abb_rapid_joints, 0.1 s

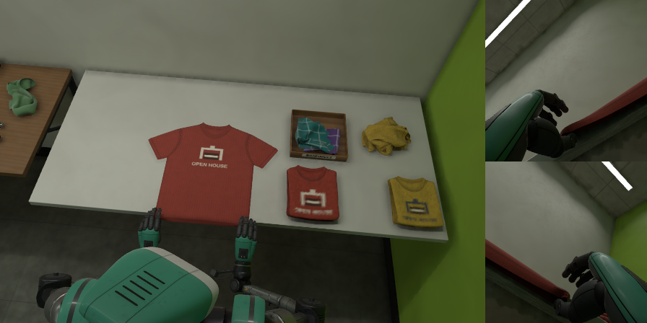R joints 38 41 -86 89 -86 -83 132, 524 -157 801, 98 -1 -21, 21 -1 98, 38, tips 15 26 124, 21 80 126, 4 79 125, -13 76 121, -27 80 109. L joints 38 43 -87 90 -86 -83 132, 518 166 800, 98 1 -21, -21 0 -98, 41, tips 15 -34 125, 21 -89 125, 4 -90 125, -12 -75 122, -28 -50 110. Torso joints 230. Base. Camera -196 -190 2262, 57 4 -82, 10 -100 2
T_ROB_R: MoveAbsJ [38.1,41.1,-86.4,88.6,-85.9,-83.4,132.2], vmax, fine, tool0;
T_ROB_R: g_MoveTo 38.1;
T_ROB_R: Set_thumb [14.9,26.4,124.4];
T_ROB_R: Set_index [21.1,79.8,125.6];
T_ROB_R: Set_middle [4.1,79.2,125.2];
T_ROB_R: Set_ring [-12.6,76.1,121.4];
T_ROB_R: Set_little [-27.4,80.3,109.1];
T_ROB_L: MoveAbsJ [37.6,42.9,-86.5,89.8,-86.3,-83.5,132.5], vmax, fine, tool0;
T_ROB_L: g_MoveTo 40.7;
T_ROB_L: Set_thumb [15.2,-33.6,124.6];
T_ROB_L: Set_index [20.6,-88.5,125.2];
T_ROB_L: Set_middle [4.0,-89.9,125.3];
T_ROB_L: Set_ring [-12.2,-74.6,122.0];
T_ROB_L: Set_little [-27.9,-49.9,109.8];
Set_torso [230.0];
Set_base [0.0,0.0,0.0];

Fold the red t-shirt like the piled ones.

T_ROB_R: MoveAbsJ [38.1,40.9,-86.3,88.1,-86.4,-83.9,132.6], vmax, fine, tool0;
T_ROB_R: g_MoveTo 30.9;
T_ROB_R: Set_thumb [14.9,28.6,124.4];
T_ROB_R: Set_index [21.1,74.8,125.6];
T_ROB_R: Set_middle [4.1,74.2,125.2];
T_ROB_R: Set_ring [-12.6,71.1,121.4];
T_ROB_R: Set_little [-27.5,75.3,109.1];
T_ROB_L: MoveAbsJ [37.5,42.5,-86.5,89.2,-86.8,-84.0,132.9], vmax, fine, tool0;
T_ROB_L: g_MoveTo 36.9;
T_ROB_L: Set_thumb [15.2,-37.5,124.6];
T_ROB_L: Set_index [20.5,-87.7,125.2];
T_ROB_L: Set_middle [4.0,-89.6,125.3];
T_ROB_L: Set_ring [-12.1,-74.7,122.0];
T_ROB_L: Set_little [-27.8,-49.5,109.6];
Set_base [-0.2,0.2,0.0];
